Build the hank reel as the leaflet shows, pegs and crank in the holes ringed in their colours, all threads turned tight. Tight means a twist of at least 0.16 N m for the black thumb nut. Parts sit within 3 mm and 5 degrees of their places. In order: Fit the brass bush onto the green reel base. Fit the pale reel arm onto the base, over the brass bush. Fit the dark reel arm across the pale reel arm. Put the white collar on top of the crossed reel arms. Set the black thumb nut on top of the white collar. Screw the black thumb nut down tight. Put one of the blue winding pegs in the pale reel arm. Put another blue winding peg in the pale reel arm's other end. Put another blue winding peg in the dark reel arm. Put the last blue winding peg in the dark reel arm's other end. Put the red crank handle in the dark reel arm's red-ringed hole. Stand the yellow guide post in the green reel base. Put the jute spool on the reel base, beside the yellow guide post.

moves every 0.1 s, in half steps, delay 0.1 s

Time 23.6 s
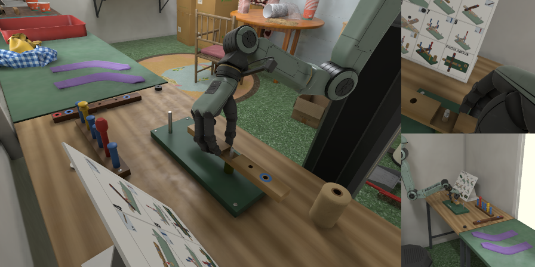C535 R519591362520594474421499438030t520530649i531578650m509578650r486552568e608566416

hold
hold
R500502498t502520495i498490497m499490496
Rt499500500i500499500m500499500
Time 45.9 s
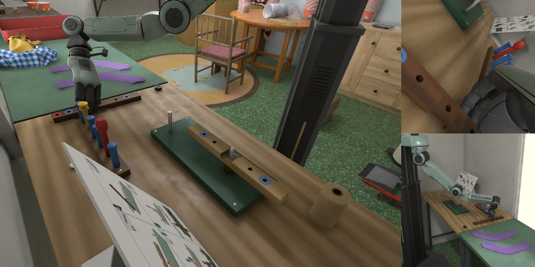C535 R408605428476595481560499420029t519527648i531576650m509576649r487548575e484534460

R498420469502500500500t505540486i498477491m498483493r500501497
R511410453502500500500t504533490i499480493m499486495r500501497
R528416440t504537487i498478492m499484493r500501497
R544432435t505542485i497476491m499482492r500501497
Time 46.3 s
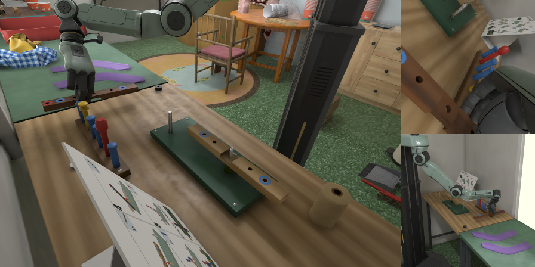C535 R409588421475595482560501420030t519527649i530575650m508576649r486549571e487537455

R556444432t506546482i496474490m499480491
R567454430m499480491r500501498
R575464429r500502499
R579470430
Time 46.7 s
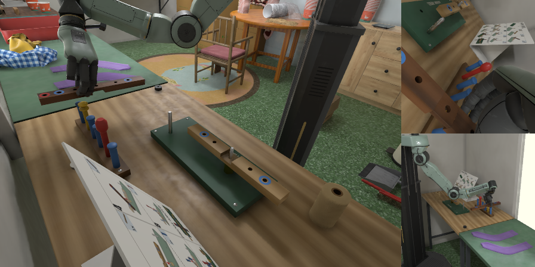C535 R419577407474595482560501420029t519527649i529575651m509576649r486551568e494543450

R581476432
R580482434498498498500
R584488435
R586490436
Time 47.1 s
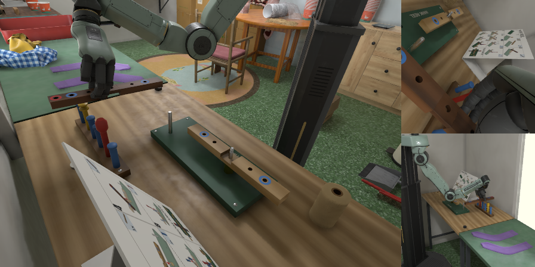C535 R437571392475595482560501420029t519527649i529576651m508576649r486552567e505550444

R588492438
R588496438
R587498440498498500500
R589500442
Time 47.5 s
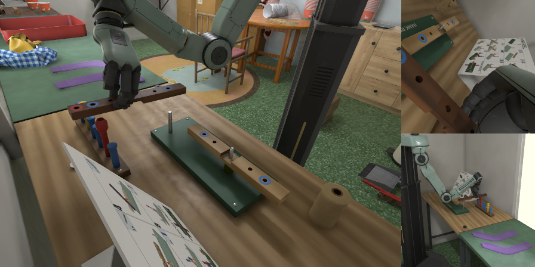C535 R457570378475595482560501420029t519527649i529576651m508576649r486552567e516556440

R593504443500498498500
R593506445500498498500
R592508447
R594510449498498498500
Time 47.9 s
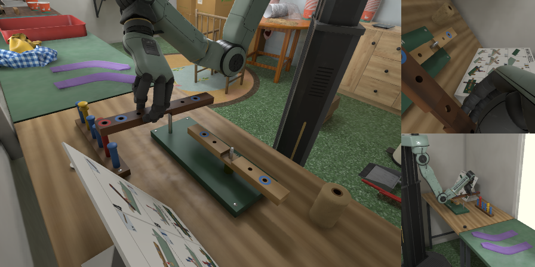C535 R477570365475595482561501421029t519527649i529576651m508576649r486552567e528560437

R595512454
R596514456
R598520460
R596522466
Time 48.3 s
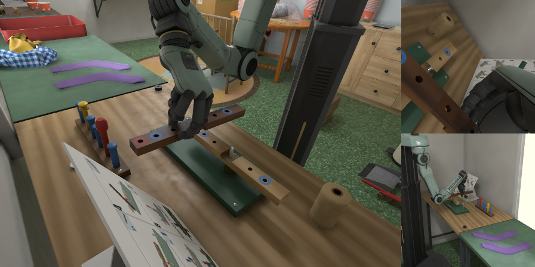C535 R498573354475595482562501421029t519527649i529576651m508576649r486552567e539563438

R582522480
R565520491
R536514495
hold
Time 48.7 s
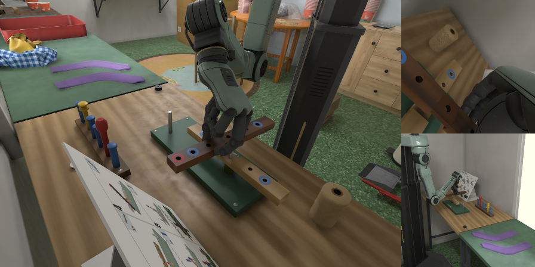C535 R516578349475595482562501421029t519527649i529576651m508576649r486552567e548565442

hold
hold
R502500500501498494500
R502502500502496490500
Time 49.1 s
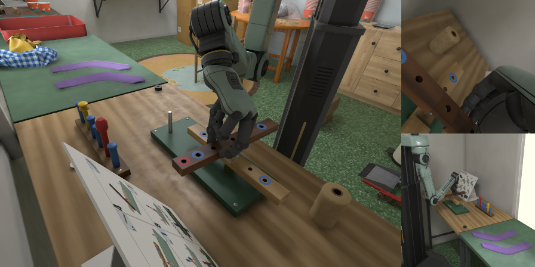C535 R517579348476595481562500422029t519527649i529576651m508576649r486552567e549566442

R500506500
R500508498
R500512500
R500516500
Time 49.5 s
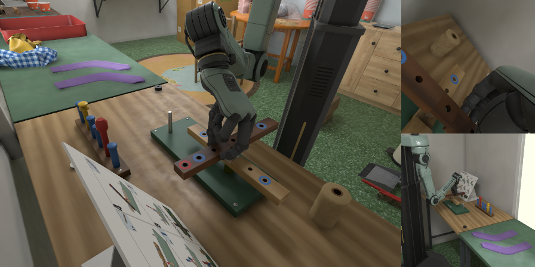C535 R518580348480596482563498423029t519527649i529576651m508576649r486552567e548565442

R502522500
R502524500
R500522500
R500520502
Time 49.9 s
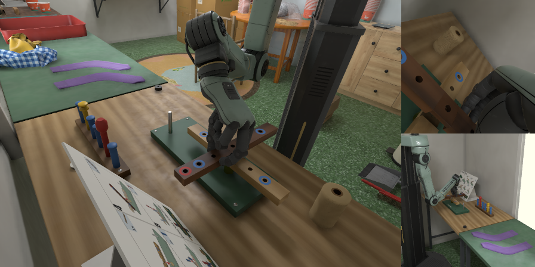C535 R518585348480596482563498423029t519527649i529576651m508576649r486552567e549566444

R500524502
R500528500
R500518500
hold
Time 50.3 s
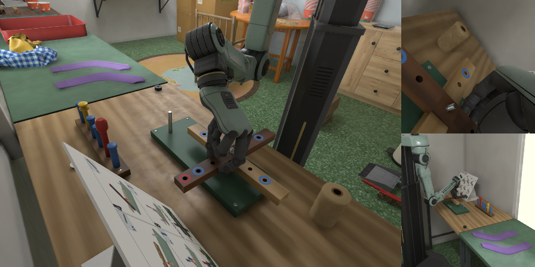C535 R518590348480596481563498423029t519527649i529576651m508576649r486552567e550566445

hold
R500500500t503535489i499480493m499484493
Rt501512498i500493498m499494498
Rt500499500i499500500m500500501
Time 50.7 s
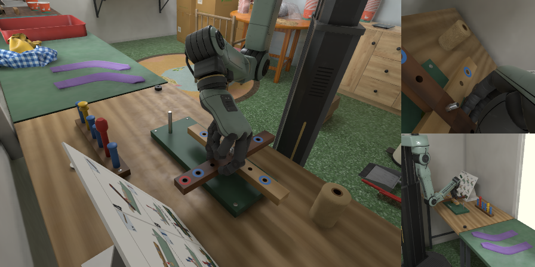C535 R518591348480596481563498423029t519527649i530576651m508576649r486552567e550566446

Ri499501500m500501500
Ri499501500
Rt500501499i500501499m500501499
Rt500498500i499503500m500503500
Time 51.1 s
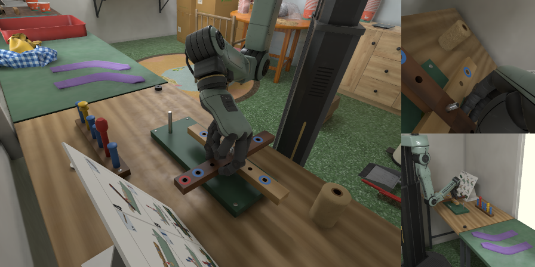C535 R518591348480596481563498423034t519525649i529577651m508577650r486552567e550566446

Rt500496500i500508500m500507500r500498503
Rt500495500i501512499m500510500r500497507
Rt500498500i501508499m500508500r500497508
Rt500501500r500498508
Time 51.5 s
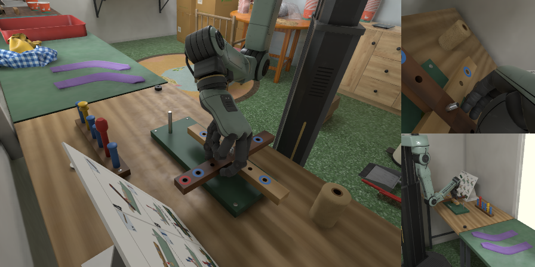C535 R518591348480596482563498423044t519521649i529585650m508584649r486550571e550566446

Rt500503500i501500500
Rr500500503
Rr500500502
Rt500501500
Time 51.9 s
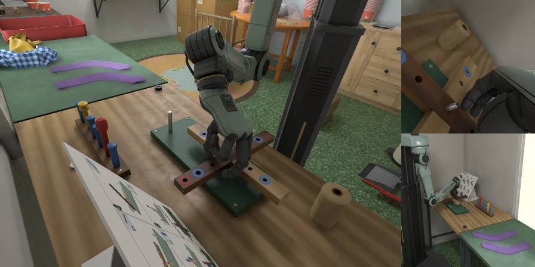C535 R518591348480596482563498423046t519523648i531589650m508589649r487548579e550566446

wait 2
R502484502
R505468505
R505464505
R504468503
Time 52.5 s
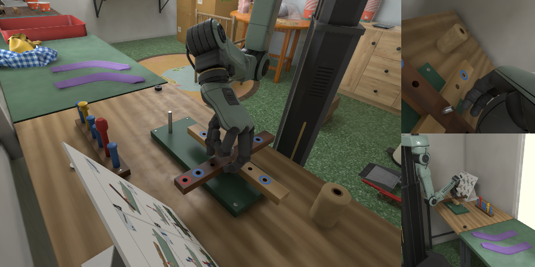C535 R518587349480596481563498423046t519524648i531589650m508589649r487548580e550566445

R502482500
hold
R500500500
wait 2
Rt500496501i499506502m499495498
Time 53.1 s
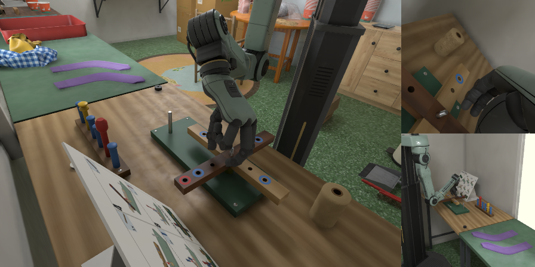C535 R519583349480596481563498423046t519524648i531589650m508589649r487548580e549566444

Rt500485502i496518502m498480486
Rt500473501i494527501m499466462
Rt501470498i494528497m500472451
Rt501478497i493518496m502486459
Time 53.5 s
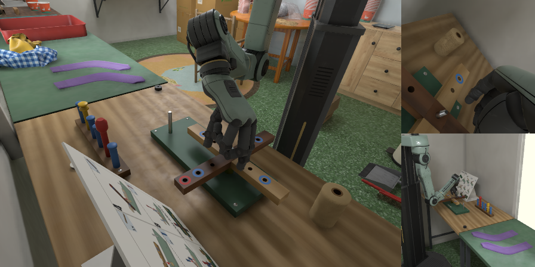C535 R519583349480596482563498423064t519503651i526613652m506559622r487548580e549566444

Rm501496483
Rt500496499m500499493
Rm500500496
R497498504t499501501i499498501m500501496
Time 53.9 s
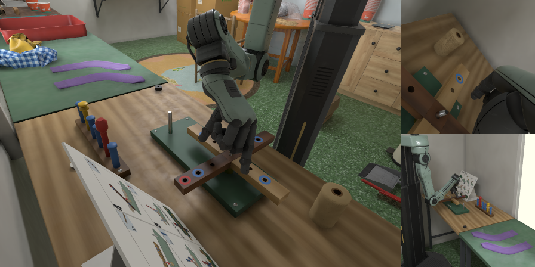C535 R519583349480596482563498423082t520487648i520624649m508552593r487548580e549566444

R483494523500502498500t499505501i499494501
R463490544501506496500t500508501i500491501
R444482546501508496500t500510501i500490500
R431478537501508496500t501510501i500490500
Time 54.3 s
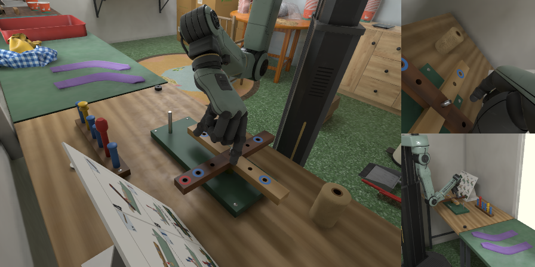C535 R513582355482597482561497421073t519492648i520615650m508553590r487548580e549566446

R425476528499510496500t500507500i500490500
R424476524499510494500t500505499i500490498
R422476521499512496500t500503498i500490492
R421478519496514497500t500506499i501490486
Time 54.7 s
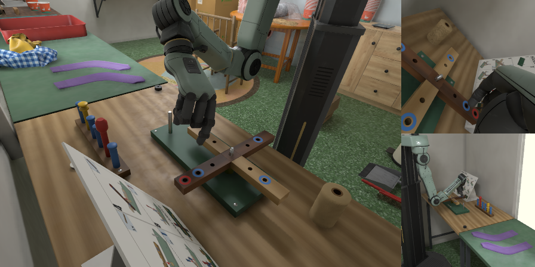C535 R495576362484597482554493416054t520503649i520599647m508553590r487548580e540564443

R421482517496514499500t500508499i502491483
R420484515495514503500t500509495i501497492
R420488513495514503500t501510488i501496494
R421490509495514503500t502511482
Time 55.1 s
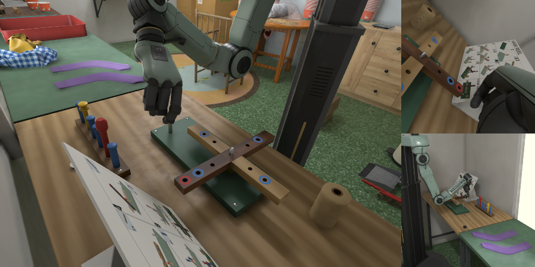C535 R479573365483596480546490412040t520513646i521591633m508553590r487548580e534563442

R419494508495516505500t501510486i500500499
R419498506495516505500t499507499i501493498m500500498r500500499
R420504504497516505500t499498501i500499500m501500500r500501500
R420512502497516504500t501500497m500500501r500501500
